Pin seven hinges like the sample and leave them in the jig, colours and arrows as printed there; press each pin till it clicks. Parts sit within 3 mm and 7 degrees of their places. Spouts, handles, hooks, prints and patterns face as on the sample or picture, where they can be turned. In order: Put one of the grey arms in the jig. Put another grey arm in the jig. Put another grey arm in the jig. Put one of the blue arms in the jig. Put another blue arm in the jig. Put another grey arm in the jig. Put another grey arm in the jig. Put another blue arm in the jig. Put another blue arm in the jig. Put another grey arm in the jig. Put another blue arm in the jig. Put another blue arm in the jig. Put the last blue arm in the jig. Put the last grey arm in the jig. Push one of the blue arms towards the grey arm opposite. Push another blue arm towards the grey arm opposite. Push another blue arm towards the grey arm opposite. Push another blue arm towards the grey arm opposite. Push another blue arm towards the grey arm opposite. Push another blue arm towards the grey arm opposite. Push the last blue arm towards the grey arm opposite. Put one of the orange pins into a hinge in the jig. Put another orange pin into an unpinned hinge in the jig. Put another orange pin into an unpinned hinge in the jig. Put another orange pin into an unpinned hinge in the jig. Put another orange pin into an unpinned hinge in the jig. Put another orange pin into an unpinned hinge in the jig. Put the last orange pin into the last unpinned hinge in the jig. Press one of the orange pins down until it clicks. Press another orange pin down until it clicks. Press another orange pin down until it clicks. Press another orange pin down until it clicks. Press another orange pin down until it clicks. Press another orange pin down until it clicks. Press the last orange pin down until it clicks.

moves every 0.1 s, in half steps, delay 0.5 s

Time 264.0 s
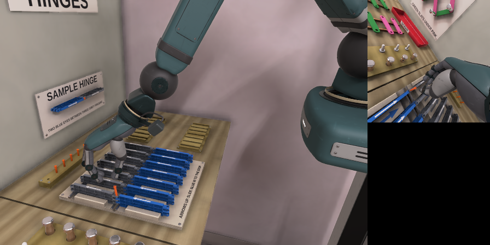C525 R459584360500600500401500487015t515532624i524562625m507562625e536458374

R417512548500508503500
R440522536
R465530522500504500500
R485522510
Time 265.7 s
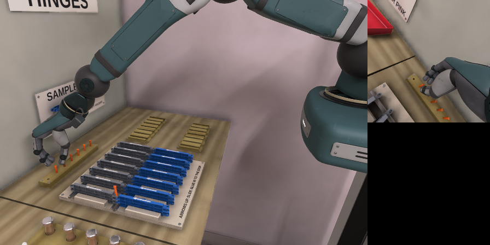C525 R421592381500600500400500502015t515532624i524562625m507562625e520484383

R500500500
hold
Rt500505500i500496500m500495500
hold
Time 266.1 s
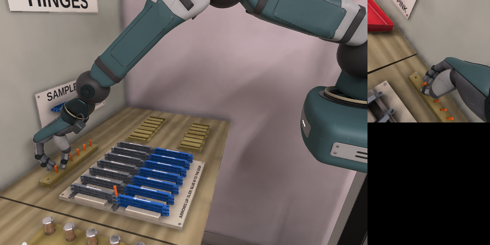C525 R421595381500600500400500502015t515532624i524562625m507562625e519486383

Rt500505500i500495500m500495500
Rt500505500i500495500m500495500
Rt500504500i500495500m500495500
Rt500505500i500495500m500495500
Rt500501499i500499499m500499499
Rt500502499
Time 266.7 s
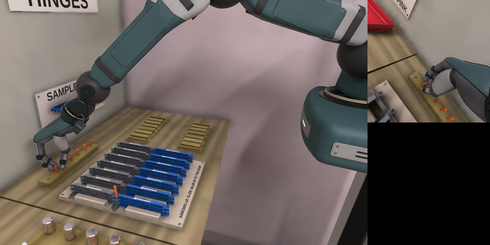C525 R421595381500600500400500502007t516536624i524559625m507558625e519486383

R500498500t500504498i499498499m500498499
R500494500t500504499
R500488500
R500484500
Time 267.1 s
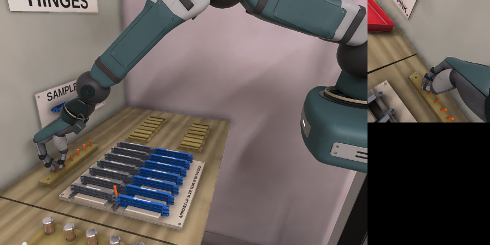C525 R421595381500600500400500502000t516540625i524554626m507553626e519486383

R500480500
R501474501
R503468500
R511454497
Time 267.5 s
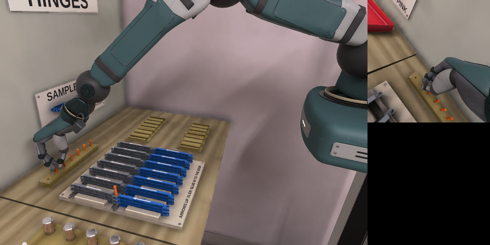C525 R421594381500600500400500502000t516540624i524554625m507552625e519486383

R524446493500498500500
R552454481
R580468472500496500500
R596484468500494500500
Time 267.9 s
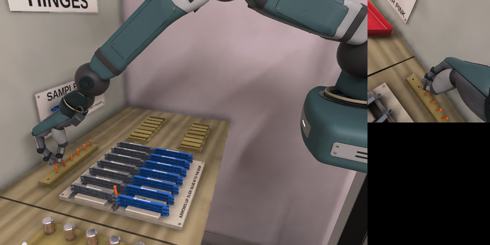C525 R422589382500600500400500502000t515540624i524554625m507552625e520483383

R600494466500492500500
R600502463501492499500
R600502463500492497500
R600504463500492497500
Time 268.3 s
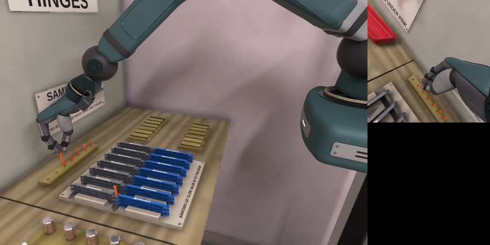C525 R429580379500600500400500501000t515540624i524554625m507552625e525473382

R594506466499492499500
R570514474
R544522484499496499500
R523520491
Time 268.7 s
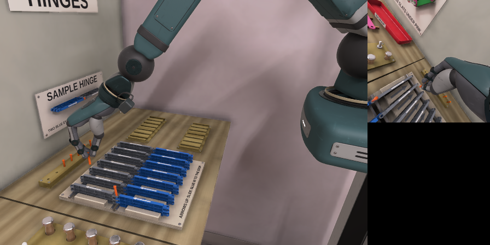C525 R450578372499600500400499495000t515540624i524554625m507552625e535460380

R511512494
R506504497
hold
hold
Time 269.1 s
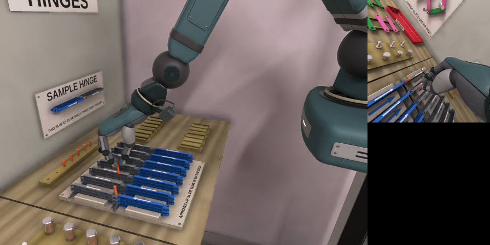C525 R467580366499600500400499491000t515540624i524554625m507552625e542453377

R500500500
hold
hold
R500500500
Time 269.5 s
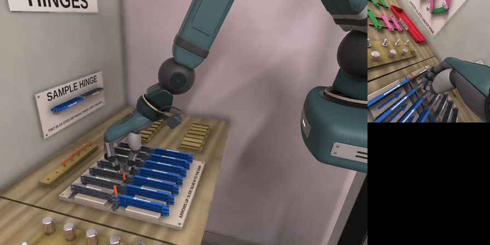C525 R470583365500600500401500490000t515540624i524554625m507552625e541453376

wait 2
R500508500
R501516499
R501518499
R500512500
R499508501
R497508503
R497508503
R501506501
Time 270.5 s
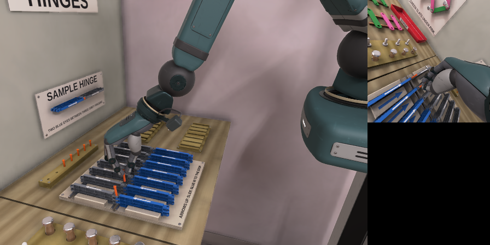C525 R470584364500600500401500490000t515540624i524554625m507552625e540454376

hold
hold
hold
R500496500
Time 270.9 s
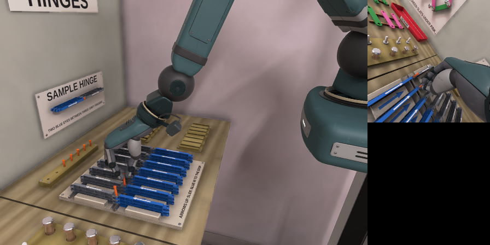C525 R469587364500600500401500490000t515540624i524554625m507552625e539456376

R501490499
R501482499
R500478500
R500482500
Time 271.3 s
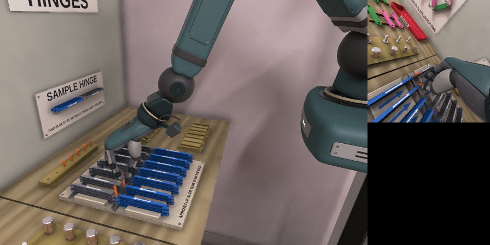C525 R470587365500600500400500490000t515541624i523553625m507552625e538456376

R500490500
R500494500
hold
hold
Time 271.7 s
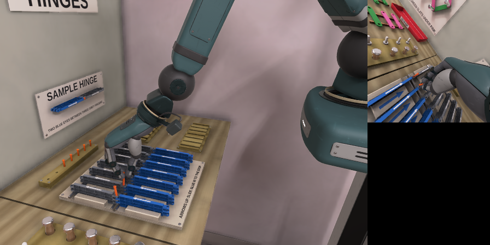C525 R470585364500600500401500490000t515541624i523553625m507552625e540455376

hold
hold
hold
hold
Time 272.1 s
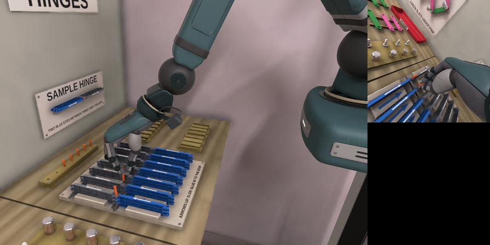C525 R470583364500600500401500490000t515541624i523553625m507552625e541453376

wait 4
R502510507
R506520511500502500500
R504520510
R503512506
R499508501
R497508503
R497508500
hold
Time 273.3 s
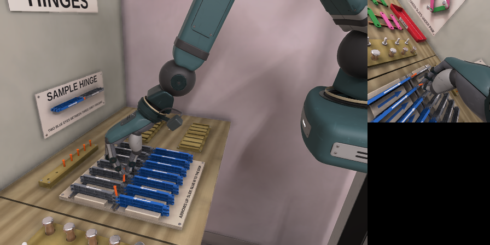C525 R470584366500600500400500491000t515541624i523553625m507552625e540454376

R500502497
hold
hold
hold
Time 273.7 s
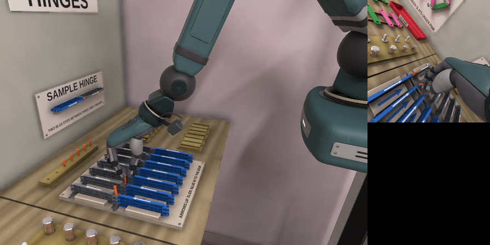C525 R470587366500600500400500491000t515541624i523553625m507552625e539456376

R500500497
R500502494500498500500
R500504494
R500506497
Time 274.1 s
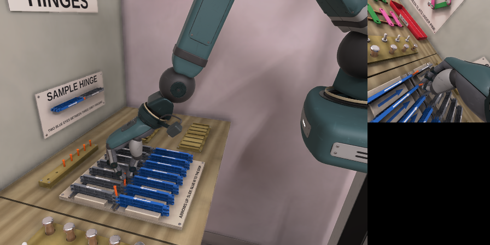C525 R470588366500600500400500491000t515541624i523553625m507552625e538456376

R500508497
R501510499
hold
hold
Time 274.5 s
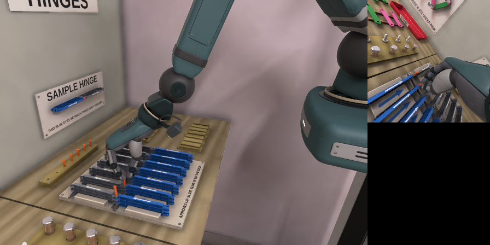C525 R470588365500600500400500490000t515541624i523553625m507552625e538456376

hold
R500504500
R500506500
R500508500
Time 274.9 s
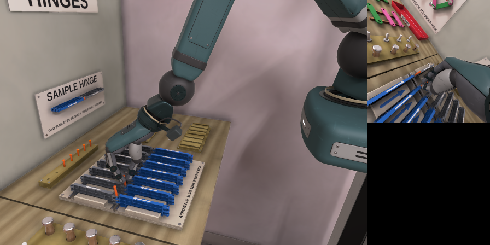C525 R470589365500600500401500490000t515541624i523553625m507551625e537457375

R500506500
hold
hold
Ri500499500
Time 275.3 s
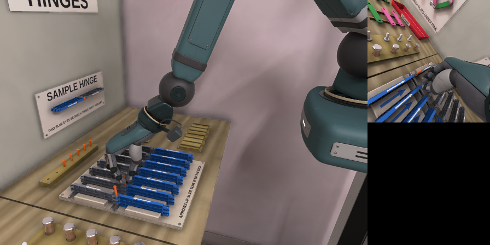C525 R470590365500600500400500490000t515541624i523553625m507551625e537458375

Rt500499500i500501500m500502500
Rt500494501i501506501m500507501
Rt500490501i501509501m500510501
Ri500508500m500509500
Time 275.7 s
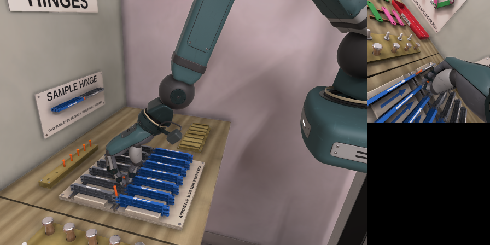C525 R470591365500600500401500490000t515542624i523552625m507551625e536459375

Rt500495500m500505500
hold
hold
hold
hold
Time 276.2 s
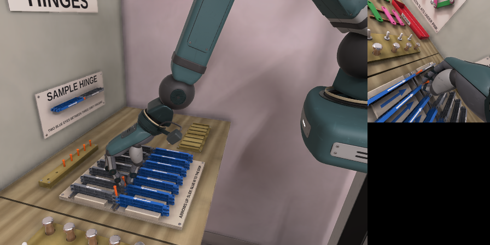C525 R470591365500600500401500490006t515537625i524558626m507557625e536459375

R500496500
R500482500
R497470503
R480468512500502500500
R458474520500504500500
R433486532500508500500
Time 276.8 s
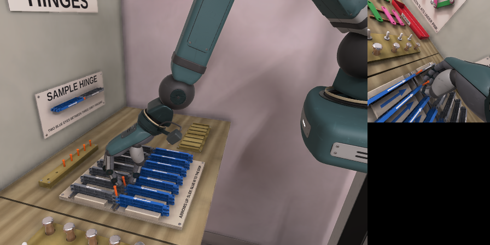C525 R470591365500600500401500490015t515532625i524562625m507562625e536459375

R417494542500510500500
R409498548500510500500
R407498549500510500500
R409500548500508500500
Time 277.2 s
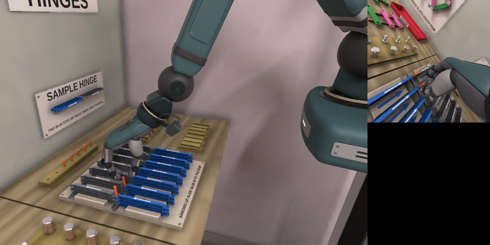C525 R468586366500600500400500491015t515532625i524562625m507562625e539456376

R409500548501508501500
R410504547500508503500
R417512545500508503500
R440524533
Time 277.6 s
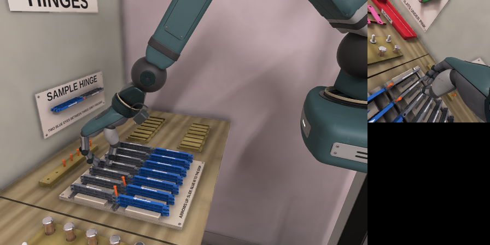C525 R452584373500600500400500497015t515532625i524562625m507562625e534461380

R464530520
R485522510500502500500
R493512504
hold
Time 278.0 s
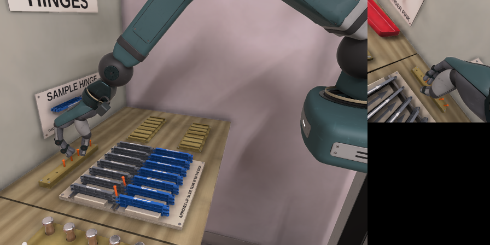C525 R433584383501600500400501503015t515532625i524562625m507562625e526471384

hold
hold
R500510500
R500520500
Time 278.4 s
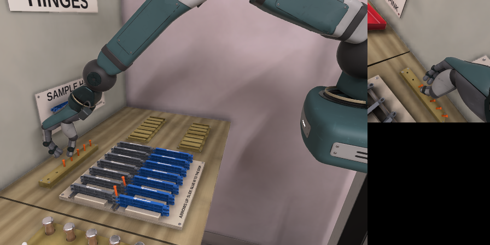C525 R424589388501600500400501506015t515532625i524562625m507562625e521481386

R500522500
R500516500
R500510500
R501508501
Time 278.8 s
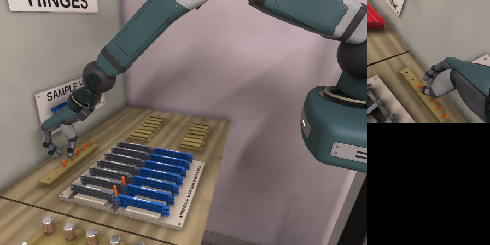C525 R424590388500600500400500506015t515532625i524562625m507562625e521482386

hold
hold
hold
Rt500506500i500496500m500495500
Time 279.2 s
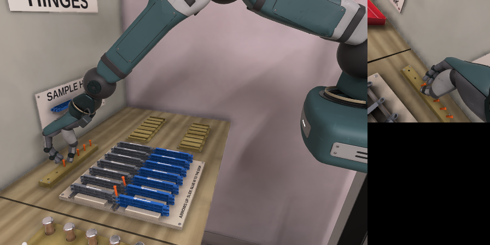C525 R423594388500600500400500506015t515532625i524562625m507562625e520484387

hold
Rt500506500i500495500m500495500
Rt500505500i500495500m500495500
Rt500505500i500495500m500495500
Rt500504500i500495500m500495500
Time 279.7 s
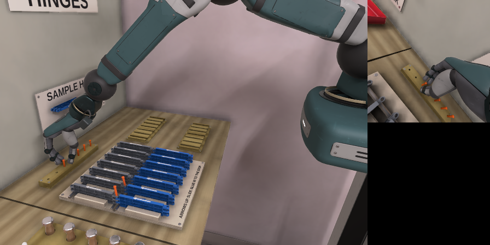C525 R424595389500600500400500506015t515532625i524562625m507562625e519485387

Rt500502499i500499499m500499499
R500498500t500504498m500499499
R500496500
R500492500t500503499
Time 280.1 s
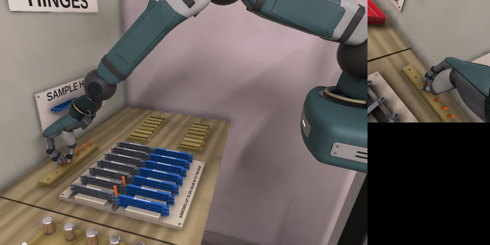C525 R424595389500600500400500506001t516539625i524556625m507555626e520485387

R501486499
R500482500
R500476500
R500470500
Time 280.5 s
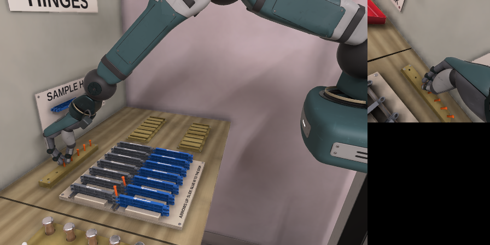C525 R424594389500600500400500506000t516541624i524555625m507553625e520485387

R504462499
R515450496
R538450490500498500500
R568460479500496500500
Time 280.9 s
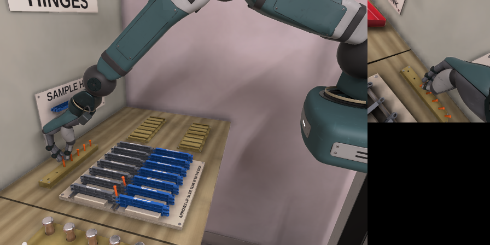C525 R424592388500600500400500506000t516542624i524555625m507553625e520483386

R589476472500496500500
R600490469500496500500
R603498469500494500500
R603500469501494499500
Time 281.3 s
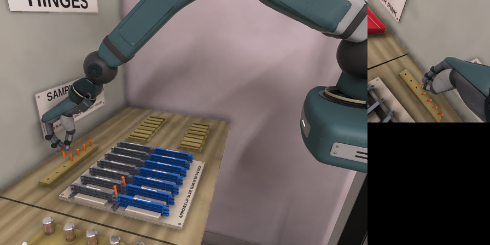C525 R426583388500600500400500506000t516542624i524555625m507553625e523477386

R600502469500494497500
R600506469500494497500
R583512472499494499500
R556518479
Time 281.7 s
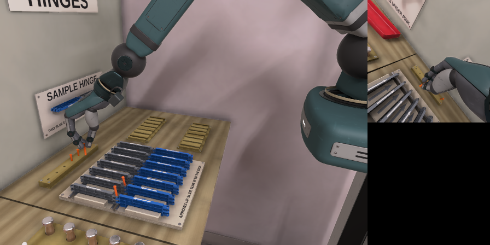C525 R445578382499600500400499503000t516542624i524555625m507553625e532462384

R531520488
R517516494501498499500
R508508497
R504504499
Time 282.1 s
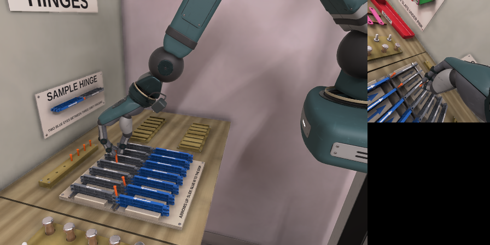C525 R466579376500600500400500498000t516542624i524555625m507553625e541453381

hold
hold
hold
R500500500500500500500
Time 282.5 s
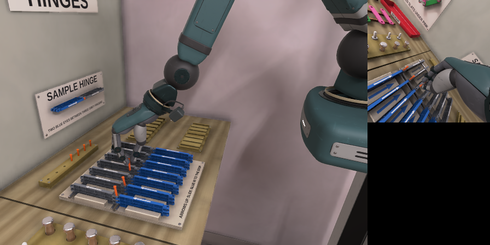C525 R472582373500600500400500496000t516542624i524555625m507553625e542452380

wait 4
R503510500
R504518501
R504516501
R501512501
R499510501
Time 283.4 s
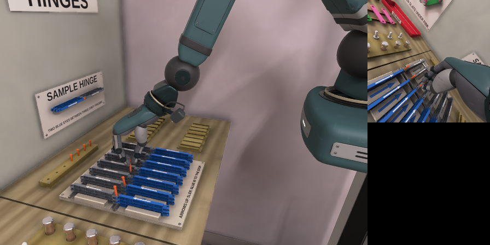C525 R472583373500600500400500496000t516542624i524555625m507553625e542452380

R497508503
R497506503
R500504500
hold
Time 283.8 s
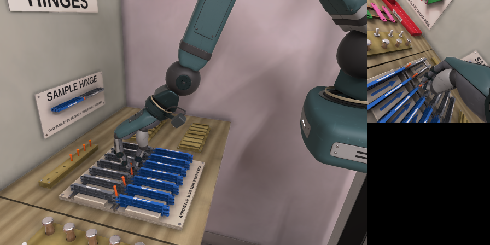C525 R473586373500600500400500496000t516542624i524555625m507553625e541454380

hold
hold
R500502500
R501502499
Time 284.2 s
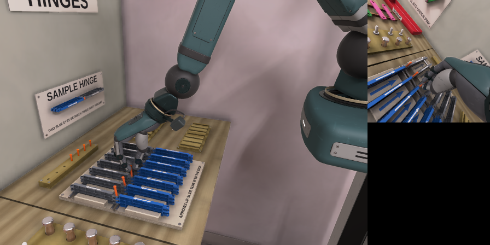C525 R472587374500600500400500496000t516542624i524555625m507553625e539455380

R501504499
R501506499
R501510499
R500510500
hold
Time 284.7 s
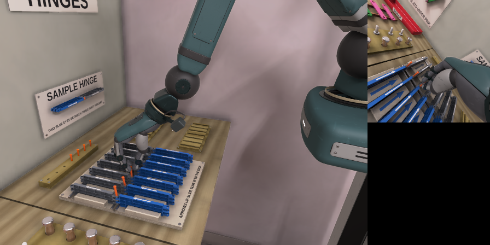C525 R472588374500600500400500496000t516542624i524555625m507553625e539455380

hold
hold
Rt500501500m500501500
Rt500496500i500502500m500504500
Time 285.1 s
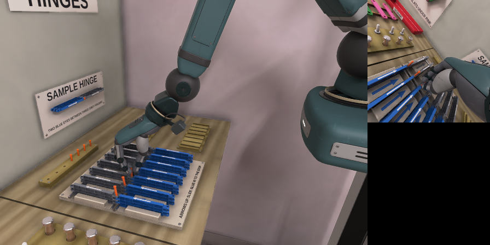C525 R473589373500600500400500496000t516542624i524555625m507553625e538456380

Rt500492500i500505500m500508500
Rt500491500i500506500m500508500
hold
Rt500496500
hold
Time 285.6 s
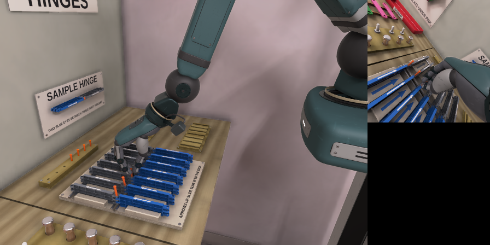C525 R473590373500600500400500496000t515542624i524555625m507553625e538457380

R500498500
R500492500
R501482499
R490476504500502500500
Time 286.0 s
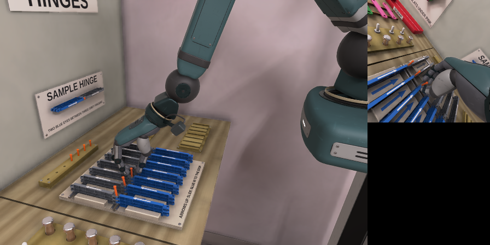C525 R473590373500600500400500496014t515533624i524561625m507562625e538457380

R469476515500504500500
R444482526500506500500
R424490535500508500500
R411496542500508500500
R406498545500508500500
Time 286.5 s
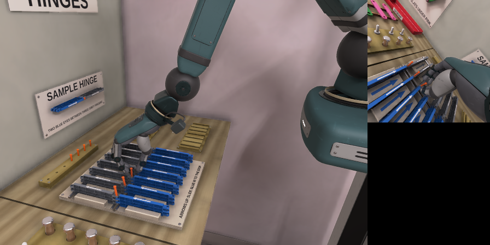C525 R473588373500600500400500496015t515532624i524562625m507562625e539455380

R407500547500508500500
R409500545500508500500
R409502545501508501500
R410508544500506503500
